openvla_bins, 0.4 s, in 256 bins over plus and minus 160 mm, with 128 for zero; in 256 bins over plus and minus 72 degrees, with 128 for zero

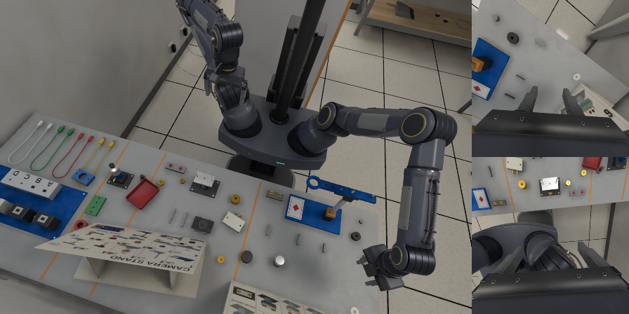R -38 -208 892, -7 53 84, -95 -28 10, 110. L 399 355 804, -7 52 85, 21 84 -50, 50. Base. Camera 1002, 7 -53 -85

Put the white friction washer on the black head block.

128 128 128 128 128 128 255 132 199 144 129 118 113 117 128 128 128
